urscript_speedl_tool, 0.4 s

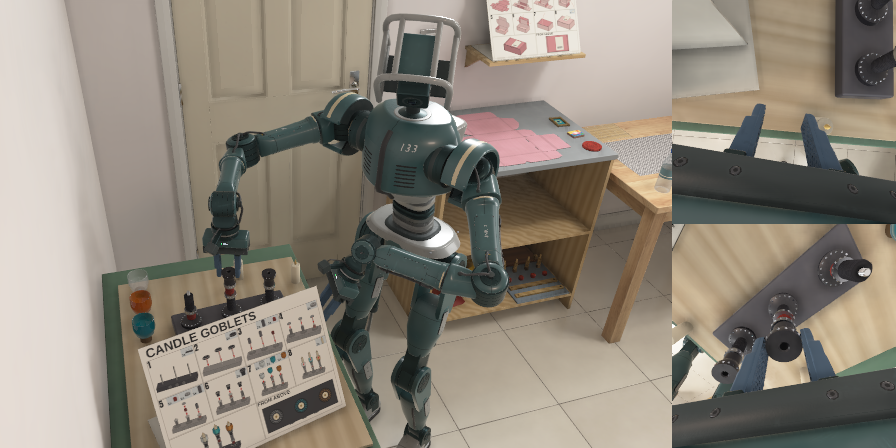R -245 1080 1363, 0 100 1, -100 0 4, 37. L 0 1140 1292, -49 86 -10, -21 -1 98, 42. Base. Camera 2115, 2 56 83, 100 -3 0

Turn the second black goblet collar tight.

speedl(in_tool([0.000, 0.000, 0.000, 0.00, 0.00, 0.20]), a=5) # right
rq_move(192) # right
speedl(in_tool([0.000, 0.000, 0.000, 0.00, 0.00, 0.00]), a=5) # left
rq_move(159) # left
set_base([0.000, 0.000, 0.000])
